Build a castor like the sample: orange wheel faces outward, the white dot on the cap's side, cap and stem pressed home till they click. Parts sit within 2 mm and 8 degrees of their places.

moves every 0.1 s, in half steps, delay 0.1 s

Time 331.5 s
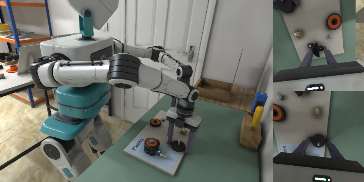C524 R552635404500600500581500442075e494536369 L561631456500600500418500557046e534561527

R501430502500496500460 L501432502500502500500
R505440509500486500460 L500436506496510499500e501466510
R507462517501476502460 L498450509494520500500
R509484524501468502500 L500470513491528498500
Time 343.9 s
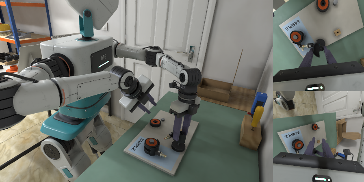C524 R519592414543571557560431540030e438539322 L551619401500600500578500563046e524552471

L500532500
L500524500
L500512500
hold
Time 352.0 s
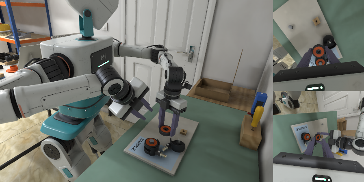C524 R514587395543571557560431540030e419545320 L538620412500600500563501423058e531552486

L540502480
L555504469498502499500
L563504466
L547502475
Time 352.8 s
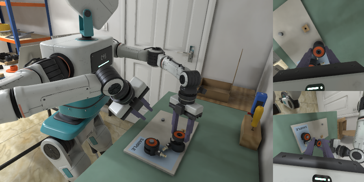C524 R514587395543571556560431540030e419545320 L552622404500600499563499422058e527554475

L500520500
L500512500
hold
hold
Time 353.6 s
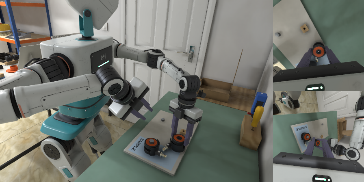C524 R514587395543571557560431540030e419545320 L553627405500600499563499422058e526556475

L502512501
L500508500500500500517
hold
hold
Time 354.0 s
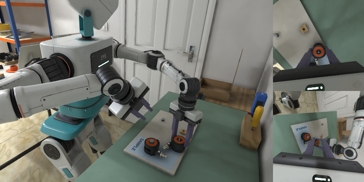C524 R514587395543571557560431540030e419545320 L553629405500600500563499422058e526558475

hold
hold
hold
L500496500
L500486500
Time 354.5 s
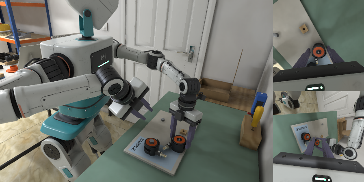C524 R514587395543571557560431540030e419545320 L553629405500600500563500422075e526558475

L499474504500500500460
L496462522500506500460e517474528
L492458542500512500460e527470555
L483472570500520500468
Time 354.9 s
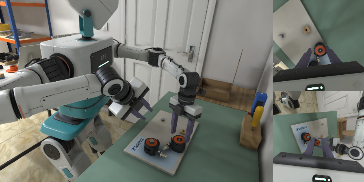C524 R514587395543571557560431540030e419545320 L553623408501600499560499420054e528554478

L478490592501528502500
L475502604501530502500
L473504606501532502500
L474504608502532501500e509496608
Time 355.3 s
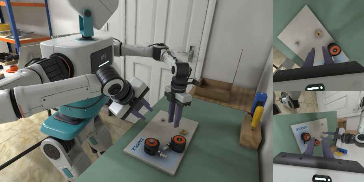C524 R514587395543571557560431540030e419545320 L548620428501600499543498410033e535553500

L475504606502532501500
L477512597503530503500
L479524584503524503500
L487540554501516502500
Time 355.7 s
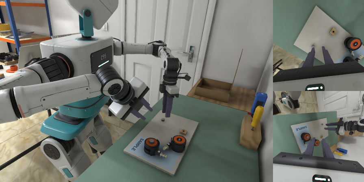C524 R514587395543571557560431540030e419545320 L543622450501600499521499402033e536553523

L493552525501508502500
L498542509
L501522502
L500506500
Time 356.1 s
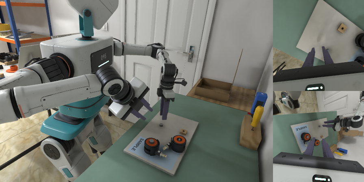C524 R514587395543571557560431540030e419545320 L541631455500600499516499401033e534557530

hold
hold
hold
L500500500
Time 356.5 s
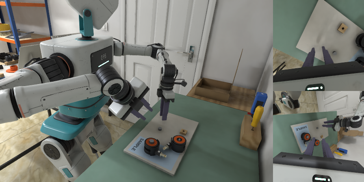C524 R514587395543571557560431540030e419545320 L541631455500600500516500401033e534558530

hold
L497500490500504500500
L492500473500510500500
L484500448500518500500
L475500424502528499500e510494424
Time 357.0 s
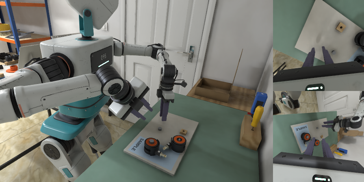C524 R514587395543571556560431540030e419545320 L541631452500600500513500401033e535558527

L474500420502530499500
R500500500 L480498435499524498500
L488500460498516499500
L495500483
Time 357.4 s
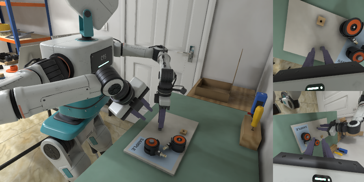C524 R514587395543571557560431540030e419545320 L535631437500600501493501400033e536558511

hold
L500500500500500500500
hold
hold
L502508499
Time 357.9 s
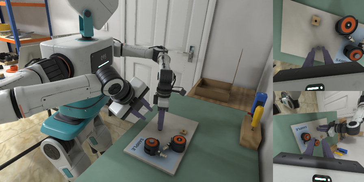C524 R514587395543571557560431540030e419545320 L535631435500600500489500401033e536558509

L502516499
L500518500
L499514498
hold
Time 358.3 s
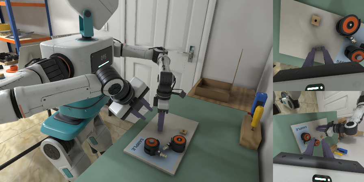C524 R514587395543571557560431540030e419545320 L535634435500600500489500401033e536559509

L500502500
L500500500500498500467
hold
L500500500
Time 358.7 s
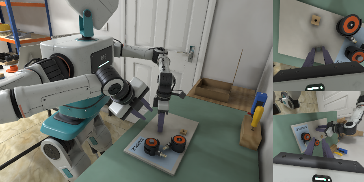C524 R514587395543571557560431540030e419545320 L535635434500600500490500400033e536560509

hold
hold
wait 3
L500488500
L500474500
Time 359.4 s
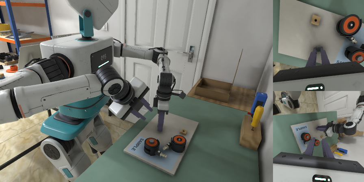C524 R514587395543571557560431540030e419545320 L535635434500600500490500400018e536560509

L501452498
L506434492
L518438470
L530458447
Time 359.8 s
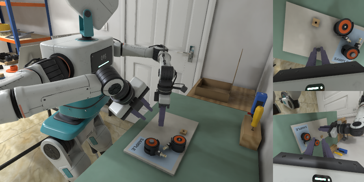C524 R514587395543571557560431540030e419545320 L536625434500600500490500400018e536555509

L542480425e489486422
L550492410498502501500e482492407
L551500407e473498402
L549502414e462500403
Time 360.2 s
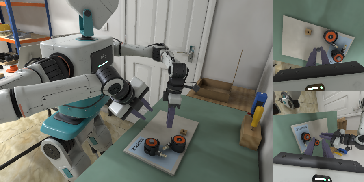C524 R514587395543571556560431540030e419544320 L544619418498600501490501401018e533552492

L538502438
L523500464
L512500484
hold
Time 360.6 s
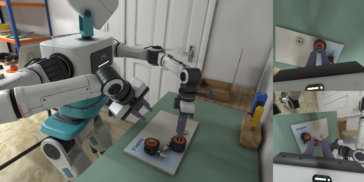C524 R514587395543571556560431540030e419545320 L552619405499600500489500401018e527552475

hold
hold
L499506498
L499512498499500498500
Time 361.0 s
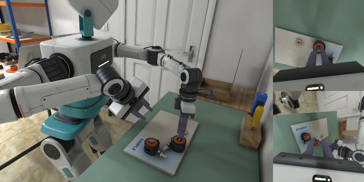C524 R514587395543571557560431540030e419545320 L552619404499600500489500401018e526552475

L498516499
L500518500
L500520500
L500520500
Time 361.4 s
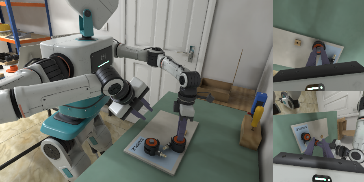C524 R514587395543571557560431540030e419545320 L552623404500600500489500401018e526554475

L500520500
L500518500
L500520500
L499518498
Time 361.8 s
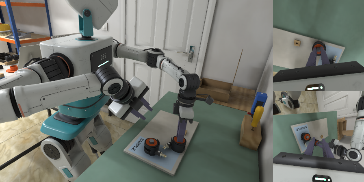C524 R513587395543571556560431540030e419545320 L552625404501600499489500401018e526555475

hold
hold
L499512498
L499504498
L499496498
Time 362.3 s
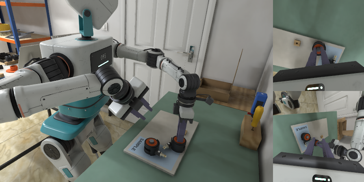C524 R513587395543571556560431540030e419545320 L552625404501600500489500401018e526555475

L499488498
L500486500
hold
hold
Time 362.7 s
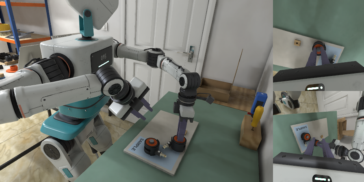C524 R514587395543571557560431540030e419545320 L552623404500600499489500401018e526554475

hold
L498504501
L498506501
L500508500
L500506500500498500522
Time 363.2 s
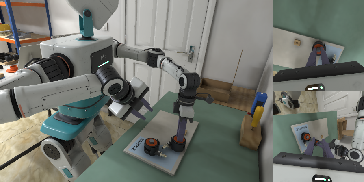C524 R514587395543571557560431540030e419545320 L552624404500600500489500401018e526555475

hold
L500500500500500500500
hold
hold
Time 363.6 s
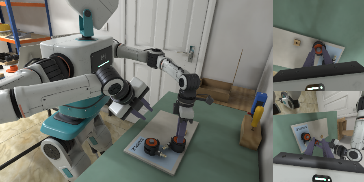C524 R514587395543571557560431540030e419545320 L552624404500600500490500400040e526555475

hold
L500498500
L500488500
L499472502
Re500500500 L489452512e510468518
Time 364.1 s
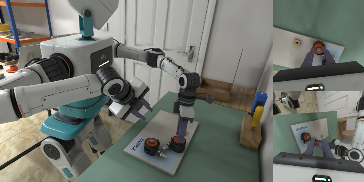C524 R514587395543571557560431540030e419545320 L552623404500600500490500401040e526555475

L475434522
L466424533
L460424539
L466440533
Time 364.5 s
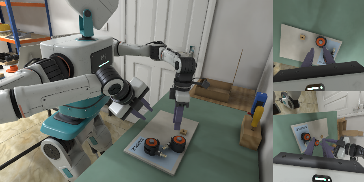C524 R514587395543571557560431540030e419545320 L546608409501600499490499401040e530547482

L475460522
L486482510
hold
L500500500
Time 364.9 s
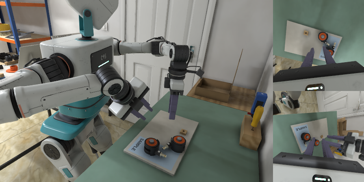C524 R514587395543571557560431540030e419545320 L542601413501600499490499401040e531543488

hold
hold
hold
hold
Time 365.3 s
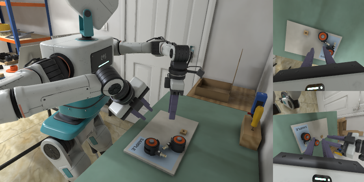C524 R514587395543571557560431540030e419545320 L542601413500600500490500401040e531543488

hold
hold
hold
hold
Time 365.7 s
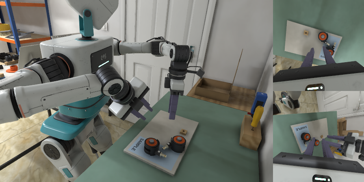C524 R514587395543571557560431540030e419545320 L542601413500600500490500401040e531543487

done
